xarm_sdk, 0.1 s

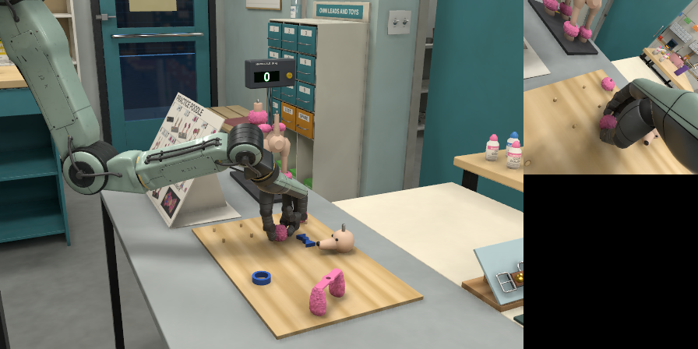R 590 -138 814, 0 0 -100, 89 45 0, 26, tips 19 31 149, 31 76 151, 8 76 150, -13 49 79. Camera 206 -1209 1327, 29 90 -32, 95 -30 0
arm.set_servo_cartesian([589.9, -138.1, 814.3, 180.0, 0.1, 116.8])
arm.set_gripper_position(195)
arm.move_thumb(19.0, 30.6, 149.2)
arm.move_index(31.1, 76.2, 150.5)
arm.move_middle(7.8, 76.1, 150.5)
arm.move_ring(-13.3, 48.6, 79.4)

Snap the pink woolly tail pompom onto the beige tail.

arm.set_servo_cartesian([589.8, -138.2, 814.0, 180.0, 0.1, 116.8])
arm.set_gripper_position(73)
arm.move_thumb(20.5, 44.8, 145.2)
arm.move_index(30.2, 70.1, 148.0)
arm.move_middle(7.8, 71.6, 147.5)
arm.move_ring(-13.3, 48.5, 75.4)
